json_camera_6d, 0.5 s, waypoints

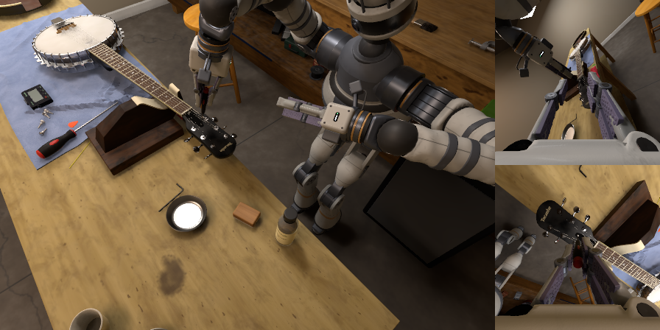R -103 -166 714, -22 52 82, -97 -23 -11, 13. L 94 -133 653, -81 -35 46, 48 6 88, 35. Camera 670, 0 -58 -81
{"right": {"position": [-0.103, -0.166, 0.714], "rotation": [-0.135, 0.820, -0.556, -0.966, -0.234, -0.112], "gripper": 0.013}, "left": {"position": [0.094, -0.133, 0.653], "rotation": [0.336, -0.934, -0.119, 0.476, 0.059, 0.878], "gripper": 0.035}}

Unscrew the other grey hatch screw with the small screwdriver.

{"right": {"position": [-0.106, -0.163, 0.719], "rotation": [-0.027, 0.842, -0.539, -0.976, -0.139, -0.167], "gripper": 0.000}, "left": {"position": [0.094, -0.133, 0.653], "rotation": [0.336, -0.934, -0.119, 0.476, 0.059, 0.878], "gripper": 0.035}}
